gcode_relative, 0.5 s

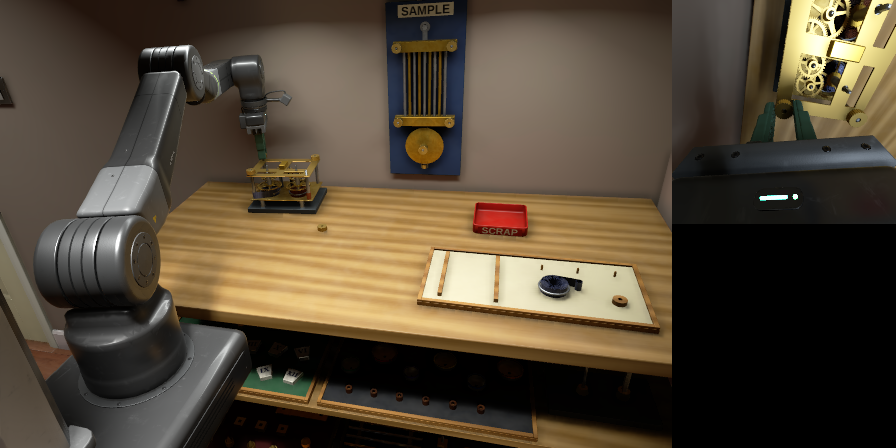R 816 117 128, 0 0 -100, -94 -33 0, 22. Base. Camera -379 -474 592, 84 28 -47, 27 -96 -8

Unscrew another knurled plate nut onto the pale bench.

G91 G1 X0.0 Y0.3 Z0.1 A0.0 B0.2 C17.4 S0.0
